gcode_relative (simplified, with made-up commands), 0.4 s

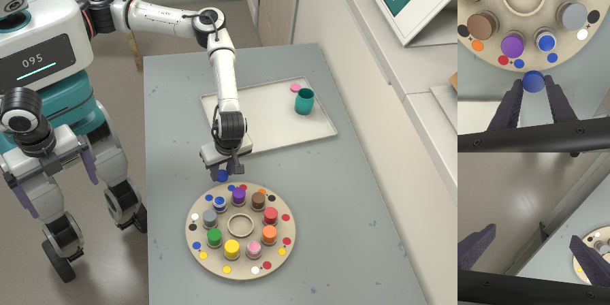R 466 -100 313, 0 0 -100, 0 100 0, 128. L 509 297 105, -21 5 -98, -21 -98 0, 38. Camera 1108 -157 1123, -49 39 -78, 62 79 1

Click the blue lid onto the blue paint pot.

T2 G91 G1 X37.5 Y-35.7 Z-10.5 A0.0 B0.0 C0.0 S32.0
